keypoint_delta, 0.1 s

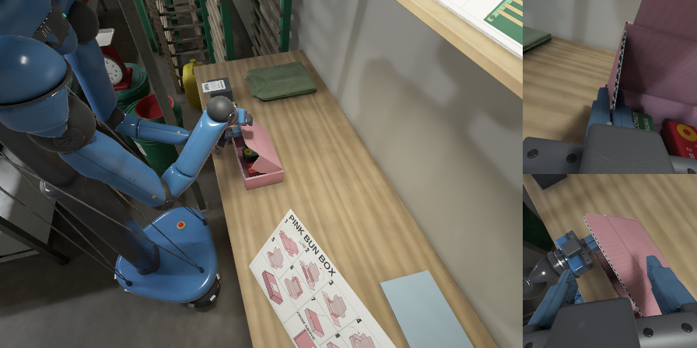R -94 692 744, 11 77 62, 99 -4 -12, 86. L -76 859 867, 94 10 32, 32 -4 -95, 6. Base. Camera 970, -1 81 59, 100 1 0

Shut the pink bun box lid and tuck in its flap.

R565513499440466496440495545 L500501500499500506503500494 B500500500
